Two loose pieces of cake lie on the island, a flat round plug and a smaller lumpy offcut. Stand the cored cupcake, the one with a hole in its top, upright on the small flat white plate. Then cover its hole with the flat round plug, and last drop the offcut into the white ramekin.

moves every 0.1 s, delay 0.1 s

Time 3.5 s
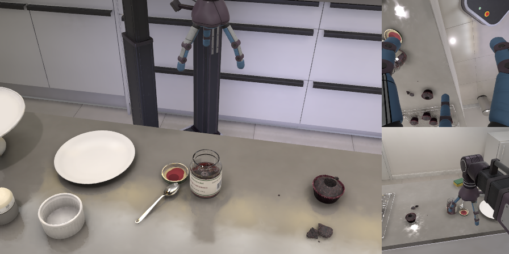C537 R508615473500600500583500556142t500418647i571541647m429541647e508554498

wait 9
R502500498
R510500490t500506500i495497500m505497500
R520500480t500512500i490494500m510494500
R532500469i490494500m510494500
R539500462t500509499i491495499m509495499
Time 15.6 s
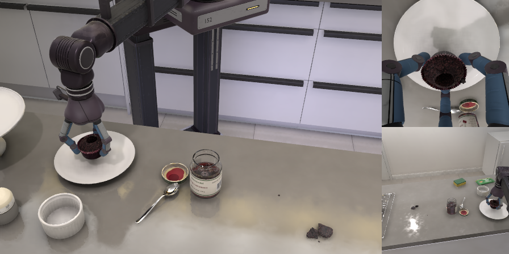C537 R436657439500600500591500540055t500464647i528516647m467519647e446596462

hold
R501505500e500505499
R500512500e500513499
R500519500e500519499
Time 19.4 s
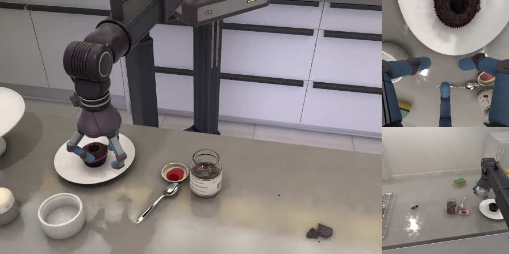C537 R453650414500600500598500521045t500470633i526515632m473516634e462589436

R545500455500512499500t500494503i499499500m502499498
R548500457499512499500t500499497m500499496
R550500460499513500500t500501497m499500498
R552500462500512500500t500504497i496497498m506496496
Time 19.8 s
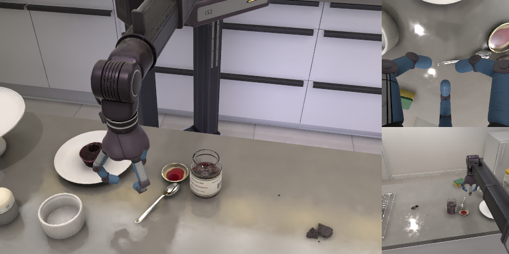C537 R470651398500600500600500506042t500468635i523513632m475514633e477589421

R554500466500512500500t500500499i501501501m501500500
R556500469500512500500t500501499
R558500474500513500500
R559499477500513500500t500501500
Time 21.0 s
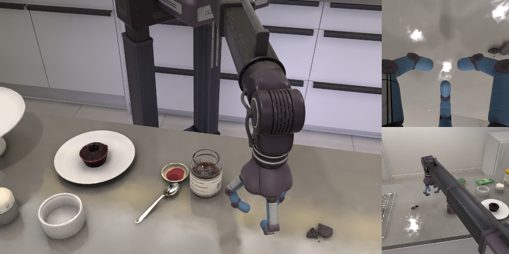C537 R537650379500600500591500459041t500471633i525514633m476514633e536589404

R563500508500512500500
R562500510500512499500
R552500510500510499500
R539499509500508499500
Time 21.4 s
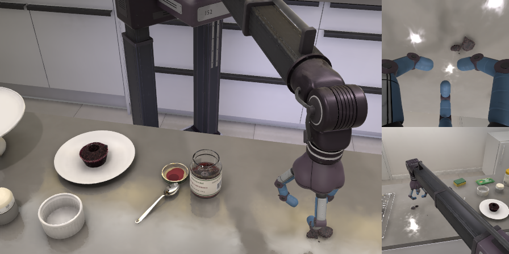C537 R560651382500600500584500445041t500471633i525514633m476514633e556589407

R521499505
R509500503
R501500500500500500500
hold
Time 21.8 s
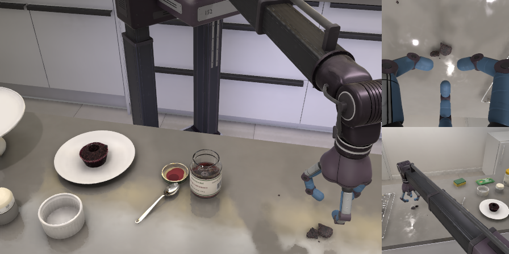C537 R567650384500600500581500441041t500471633i525514633m476514633e561589408

hold
R500501500
R500505500e500505501
R500512500e500512501
R500521500e500519501
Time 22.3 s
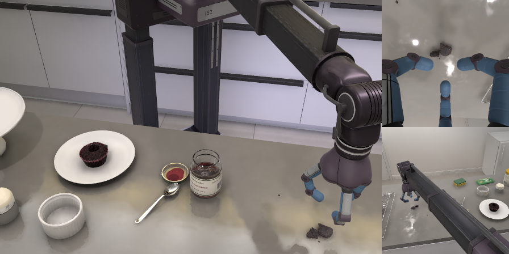C537 R567652384500600500581500441041t500471633i525514633m476514633e561591408

R500529500e500525501
R500534500e500527500
R500533500e500526500
R500533500e500526500
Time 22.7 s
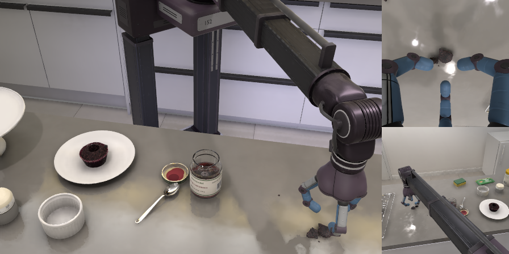C537 R567662384500600500581500441041t500471633i525514633m476514633e561600408

R500532500e500526500
R500528500e500526500
R500520500e500520500
hold
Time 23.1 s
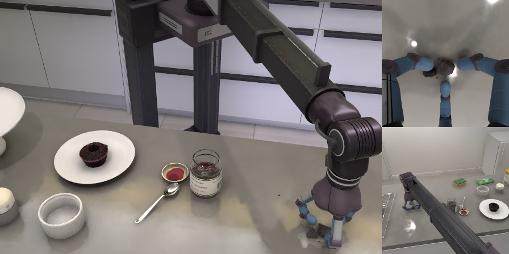C537 R567671384500600500581500441041t500471633i525514633m476514633e561610408

hold
hold
Rt500503500i498499500m502499500
Rt500505500i496498500m504498500
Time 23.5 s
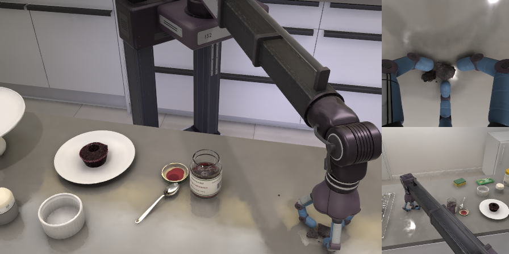C537 R567672384500600500581500441040t500472633i524514632m476514632e561610408

Rt500505500
Rt500504500i496498500m504498500
Rt500503500i496498500m504498500
Ri496498500m504498500
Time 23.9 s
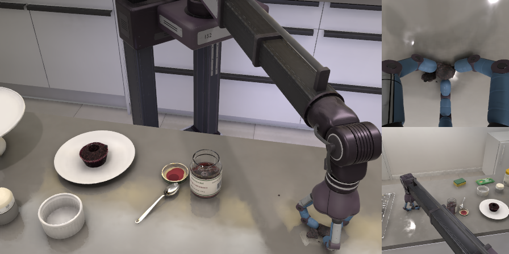C537 R567672384500600500581500441030t500477632i520512632m480512632e561610408

Rt500503500
Rt500499500i499500500m500499500
Rt500499500m500499500
Rt500499500i499499500m500499500
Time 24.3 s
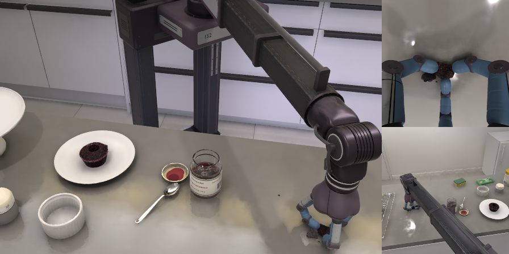C537 R567672384500600500581500441026t500478632i518511632m482510632e561610408

hold
Rm501500500
Rt500501500
Rm501500500
hold
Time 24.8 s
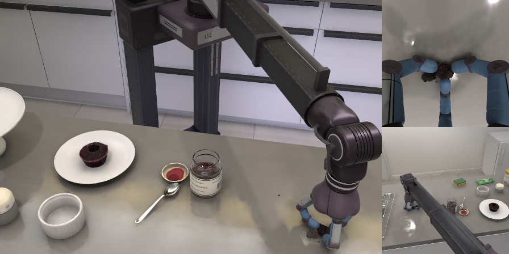C537 R567672384500600500581500441024t500478632i517510632m483510632e561610408

hold
R500498500
R500491500e500491500
R500482500e500482500
R500474500e500476500
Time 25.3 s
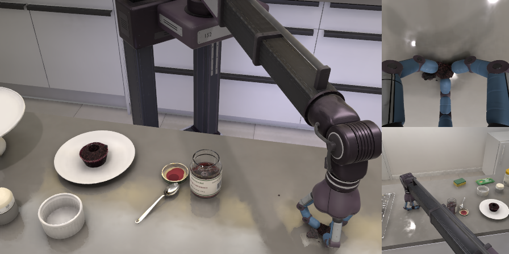C537 R567669384500600500581500441024t500479632i517510632m483510632e561607408

R500469500e500474500
R500467500e500474500
R500467500e500474500
R500471500e500474500
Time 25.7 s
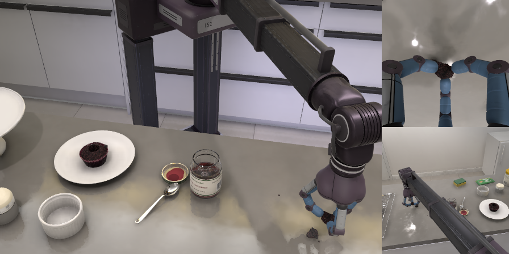C537 R567659384500600500581500441024t500479632i517510632m483510632e561597408

R500478500e500478500
hold
hold
hold
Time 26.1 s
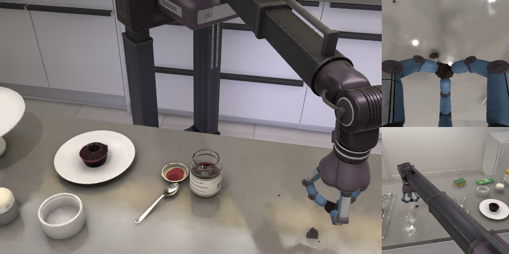C537 R567653384500600500581500441024t500479632i517510632m483510632e561592408

hold
hold
R485500498
R470500496
R452500495
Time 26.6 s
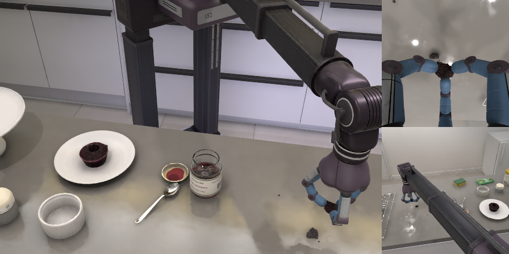C537 R565653384500600500581500441024t500479632i517510632m483510632e557592407

R445500495
R440500497
R439500499
R438500501
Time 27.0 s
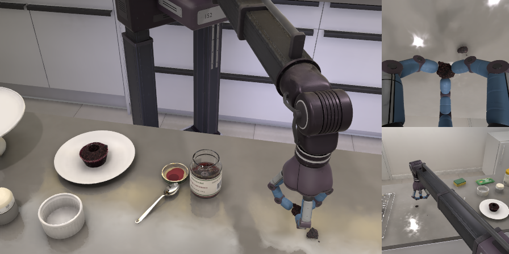C537 R544653382500600500581500441024t500479632i517510632m483510632e538592406

R438500503
R438500506
R439500509
R440500513
